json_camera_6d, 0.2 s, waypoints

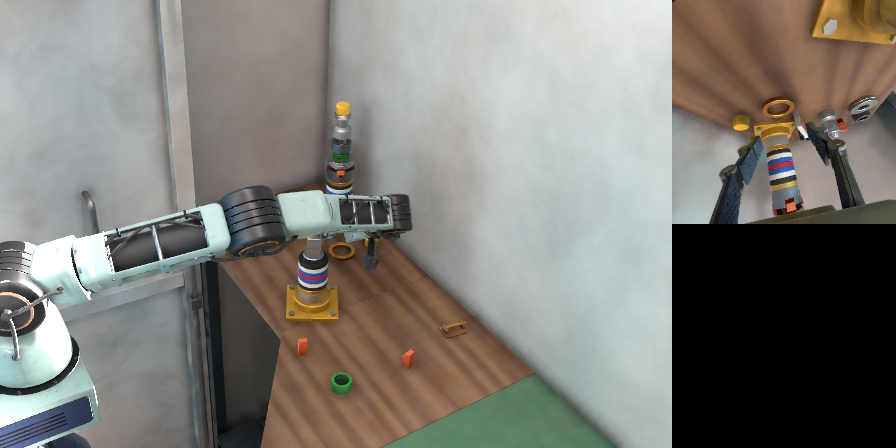R 19 13 1764, -31 11 95, -93 19 -32, 76. Base. Camera 1092, 4 -82 -57
{"arm": {"position": [0.019, 0.013, 1.764], "rotation": [0.211, 0.977, -0.045, -0.929, 0.186, -0.321], "gripper": 0.076}, "base": [0.000, 0.000, 0.000]}

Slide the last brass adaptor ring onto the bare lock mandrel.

{"arm": {"position": [0.018, 0.025, 1.772], "rotation": [0.211, 0.977, -0.045, -0.929, 0.186, -0.321], "gripper": 0.076}, "base": [0.000, 0.000, 0.000]}
